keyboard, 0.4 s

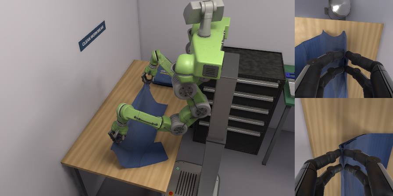R -52 1104 1547, -32 94 10, 89 34 -29, 1, tips 18 -10 145, 18 6 143, -18 7 144, -18 -9 144. L -233 1103 974, -32 94 10, -89 -33 30, 1, tips 18 9 144, 18 -7 144, -18 -7 144, -18 9 145. Base. Camera 1344, -3 63 77, 100 4 0

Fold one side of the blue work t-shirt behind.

R> a25 f19 w8 k1 l2 x1 L> a25 f19 w9 l2 x1
